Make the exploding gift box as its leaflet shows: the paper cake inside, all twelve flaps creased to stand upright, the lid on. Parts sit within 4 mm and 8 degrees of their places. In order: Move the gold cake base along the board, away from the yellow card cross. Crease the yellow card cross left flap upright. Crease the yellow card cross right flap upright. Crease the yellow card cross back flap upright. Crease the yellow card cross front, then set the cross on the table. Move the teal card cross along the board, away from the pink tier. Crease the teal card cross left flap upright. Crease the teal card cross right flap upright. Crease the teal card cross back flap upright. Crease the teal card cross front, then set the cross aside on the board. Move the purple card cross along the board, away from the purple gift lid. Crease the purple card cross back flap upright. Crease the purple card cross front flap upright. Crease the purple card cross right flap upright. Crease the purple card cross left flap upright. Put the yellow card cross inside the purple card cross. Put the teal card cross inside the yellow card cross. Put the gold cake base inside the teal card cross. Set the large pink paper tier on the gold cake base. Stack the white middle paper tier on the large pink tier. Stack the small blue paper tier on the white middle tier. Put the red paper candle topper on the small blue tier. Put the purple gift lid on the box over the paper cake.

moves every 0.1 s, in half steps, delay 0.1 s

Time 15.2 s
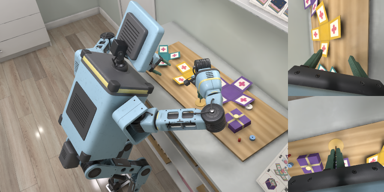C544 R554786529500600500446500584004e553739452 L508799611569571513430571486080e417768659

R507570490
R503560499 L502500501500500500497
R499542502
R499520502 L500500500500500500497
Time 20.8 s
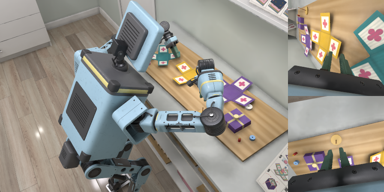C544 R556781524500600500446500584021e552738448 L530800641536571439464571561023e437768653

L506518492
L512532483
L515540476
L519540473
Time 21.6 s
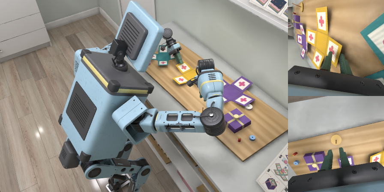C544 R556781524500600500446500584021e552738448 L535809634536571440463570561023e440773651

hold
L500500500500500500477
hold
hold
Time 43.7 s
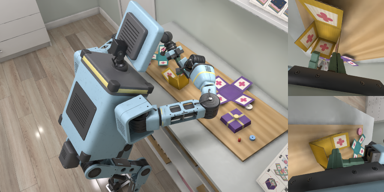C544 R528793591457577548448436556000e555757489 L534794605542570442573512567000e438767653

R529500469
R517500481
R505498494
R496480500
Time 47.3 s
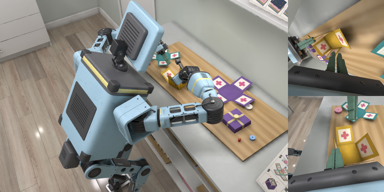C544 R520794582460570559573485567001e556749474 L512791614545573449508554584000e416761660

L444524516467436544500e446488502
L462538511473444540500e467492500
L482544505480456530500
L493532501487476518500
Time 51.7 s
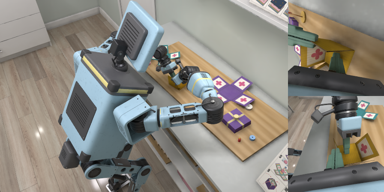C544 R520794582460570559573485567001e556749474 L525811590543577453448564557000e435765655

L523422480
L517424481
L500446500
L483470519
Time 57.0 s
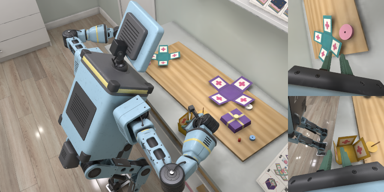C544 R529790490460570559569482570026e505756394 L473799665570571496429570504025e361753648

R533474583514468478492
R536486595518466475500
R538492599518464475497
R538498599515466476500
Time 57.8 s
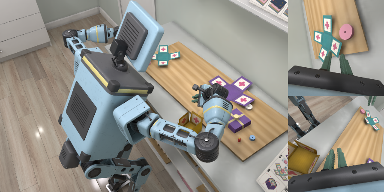C544 R544785530455572553518449584011e542750425 L473799665570571496429570504025e361752648

R540500600515468476496
R538500599514468478500e538494601
R538500599514470478495e530494604 L502502501
R539500597515470476500e523498609 L510518498
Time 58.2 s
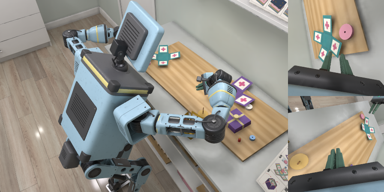C544 R553785552455574550488439579000e553749448 L473800665570571496429570504025e361753648

R541504598515468476500e515504612 L519536498
R541508598517468477500e508506613 L526546496
R540512595514470478500 L530546496
R532510578513476482500 L532528497
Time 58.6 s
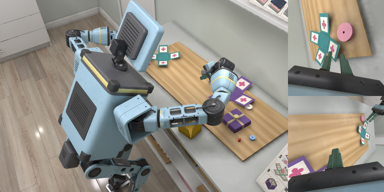C544 R561786573455576548460435565000e556750472 L478807664570571496429570504025e364754650

R524510559509482484500 L529512498
R515508529506492492500 L519502498
L508500497500500500475
hold
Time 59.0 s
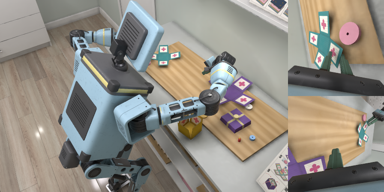C544 R565788583457577547448436556000e555751488 L482810664570571496429570504025e370756653

L500500500
hold
hold
hold
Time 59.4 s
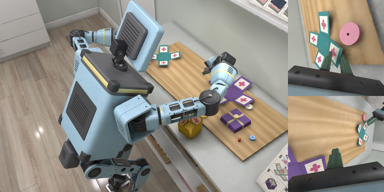C544 R565788583457577548448436556000e555751488 L483810664570571496429570504024e370756653

hold
hold
hold
hold
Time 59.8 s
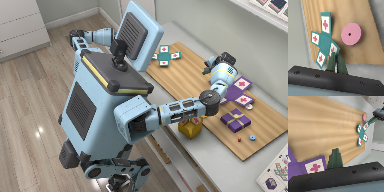C544 R565788583457577548448436556000e555751488 L483808664572570496431572504007e370756653

L503488499499500502500
L507464499500502496500
L503448493498506479500
L498444481496512465500
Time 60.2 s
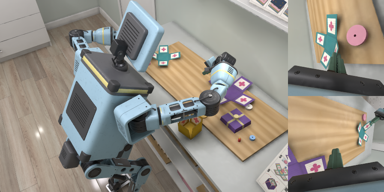C544 R565788583457577548448436556000e555751488 L484803664575566495434575504001e369756653

L513456462495526467500
L534478441497540477500
L553492418499554488500
L564498404500564496500e588518538
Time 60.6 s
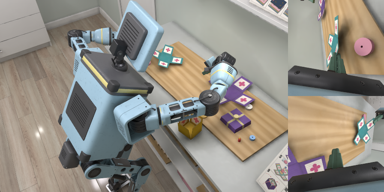C544 R565788583457577548448436556000e555751488 L489795654584548475454588514000e367755652

L568500399500564500500
L572496401500562500500
L570502400500558500500
L569500406502556501500
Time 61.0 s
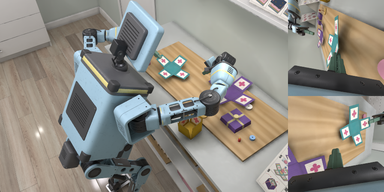C544 R565788583457577548448436556000e555751488 L504795633564547439466588532000e389760659

L567504416510554507500e643504499
L565508431521552512500e646486488
R500500500 L558516450534550513500e643474475
R499504502 L549522470542548515500e633468464
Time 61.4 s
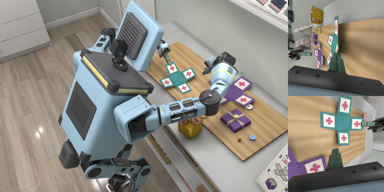C544 R565788583457577548448436556000e555751488 L518797616532557425478582553000e420761659

R494530508 L543522482542552510500e630468451
R488560512 L543520489534556507500e625476438
R484572517 L541512492523558502500e620484429
R486568516 L536508494513554500500
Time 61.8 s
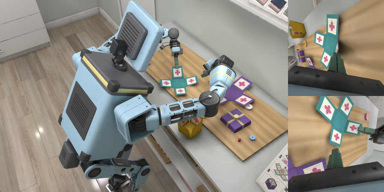C544 R564796585457577548448436556000e555754489 L527801613499577437501563577000e448755649

R491540509 L521502497507534499500
R497514503
R499500502
hold
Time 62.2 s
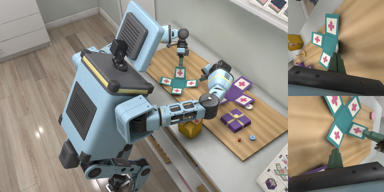C544 R562804587457577548448436556000e554759490 L531801612487580441517560578000e462754639

R500502500 L499502502501500498500
R501516498 L495498502497500488500
R499530497 L489494504496500476500
R498536499 L491496505498500481500
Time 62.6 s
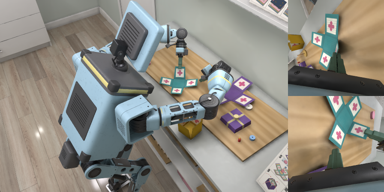C544 R562806586457577548448436556000e554760490 L530800612492579440520561577000e460754641

R494534499
R479522503 L503502499501500498500
R462504507 L503502499502500501500
R459480508e504478491 L507506499503500512500
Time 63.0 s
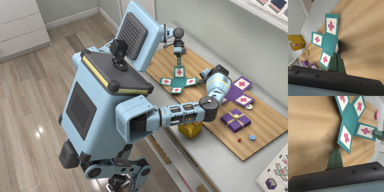C544 R559812587457577548448436556000e554763489 L530800612496579439524560576000e455755644

R466462507e504470495 L511510496505500522500
R466458507 L511508496506500516500
R459464508 L505504498504498506500
R451472511
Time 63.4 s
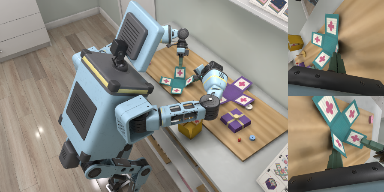C544 R551804589457577548448436556000e555758488 L531801612486580441517560578000e462754639

R449478512
R447494511
R446506513
R449522512
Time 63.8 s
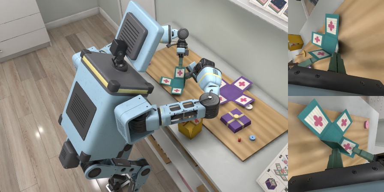C544 R539801591457577548448436557000e555756488 L531801612487580441517560578000e462754639

R453534512
R461542509
R468542507
R482528505
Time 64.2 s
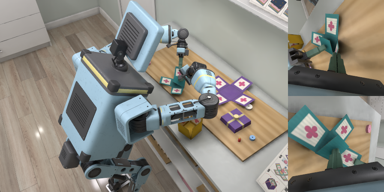C544 R530809593457577548448436557000e554758490 L531801612487580441517560578000e462754639

hold
hold
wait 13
R497498501
R490472502e501476503
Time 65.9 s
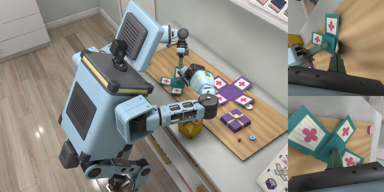C544 R528811594457577548448436556000e554760491 L531801612487580441517560578000e462754639

R480444504
R478428505
R480430504
R502450501
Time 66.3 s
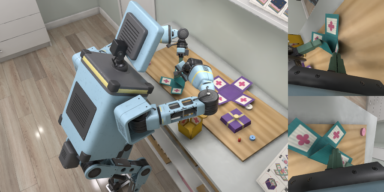C544 R524799595457577548448436556000e554754492 L531801612487580441517560578000e462755639

R524474496
R532496493
R532508493
R542510490
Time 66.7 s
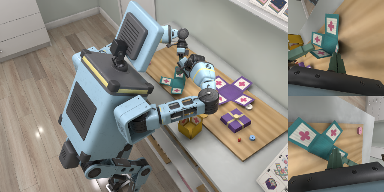C544 R529794594457577548448436556000e554751491 L531801612487580441517560578000e462755639

R549504489
R532502493
R512498499
R498482499e500484500
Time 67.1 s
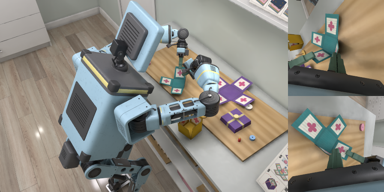C544 R536795592457577548448436556000e555753489 L531801612487580441517560578000e462755639

R491466496e500472496 L498502499501496498500
R483472479500506500500 L487502500501476498500
R478486461500512500500 L471502500502454501500
R475500449500516500500 L459500499502440501500e392490572
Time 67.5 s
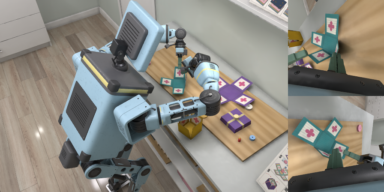C544 R534790589458577549450436558000e555749486 L529801612495580440507560580000e458754642

R471504438500518500500 L454500494500432500500e384484566
R468508430499518502500 L452500489498430499500e386484553
R469506433499518502500 L457500483500432500500e402474537
R472508437500518500500 L461500480500434500500e417464524
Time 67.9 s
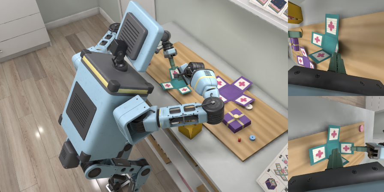C544 R528791576465577554458436564000e556746471 L520801611524580445468560574000e435752656

R475508440500518500500 L464500477500436500500
R478516448499514502500 L470502475498442499500
R483526459497512501500 L479502475498450499500
R484528467498510499500 L481502474499452502500
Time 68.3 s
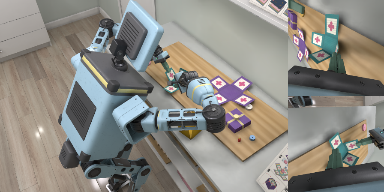C544 R522793564472576558466436569000e555744458 L513801605546580461440560552000e420745659

R487528470500510500500 L482502472499452502500
R491532481 L483504470499452502500e511510501
R496540489 L487504470500450500500
R499534497e501510503 L492502479498456499500e527538499
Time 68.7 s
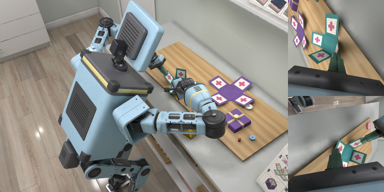C544 R520800558476577559470436571000e554746452 L509801599556580479425560528000e419743659

L497502488
R500504500
R500500500
hold
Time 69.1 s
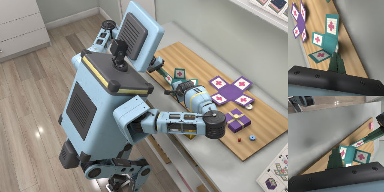C544 R520803558476577559470436571000e554748452 L508801597559580487422561516000e423748659

R503508503 L500500504495498502500
R505522509 L502496510482500505500
R506532511 L503494512477500507500
R505536513
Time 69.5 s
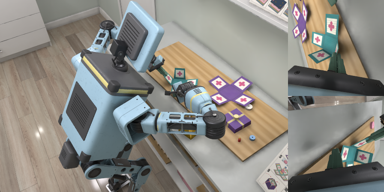C544 R520806559476577559470436571000e554749453 L508800598558579481421560511000e420748659

R509528519
R510514535
R511492544 L499504497506500501500
R508472536 L497508492519500498500
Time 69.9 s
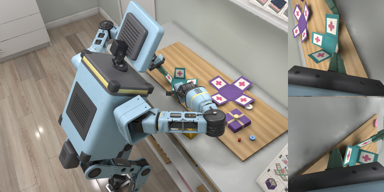C544 R522811565475577559470436571000e556752458 L508800599557579479420560509000e419748660

R508460530e501474527 L498508490521500497500
R510460535 L499506493512500497500
R509468544
R510476551
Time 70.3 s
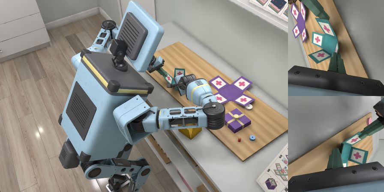C544 R524803573476577559470436571000e556748465 L508801597559580488422561516000e423748659

R511482553
R514496552
R514512552
R512528551
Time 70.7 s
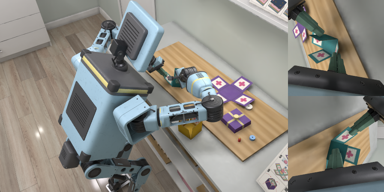C544 R527801584475577559470436571000e556747476 L508801597559580488422561516000e423748659

R510538546
R509544537
R508538526e496516529
R503520512
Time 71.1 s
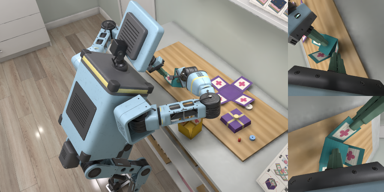C544 R529809593475577559470436571000e555753485 L508801597559580488422561516000e423748659

hold
hold
L500502500499500502524
hold
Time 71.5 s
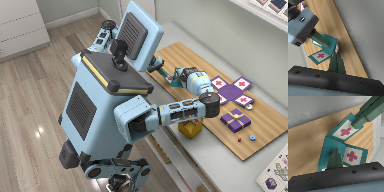C544 R529810594476577559470436571000e555753487 L508801597559580488422561516000e423748659

hold
hold
L500496500
L492484503
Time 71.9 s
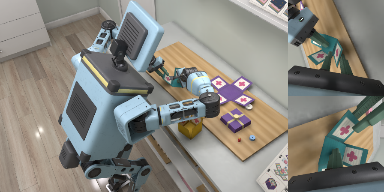C544 R529810594476577559470436571000e555753487 L508801597559580487422560516025e423748659

L484472506503502499500
L490468513516520494500
L502470519530542487503
L516474523540556481500e472480503
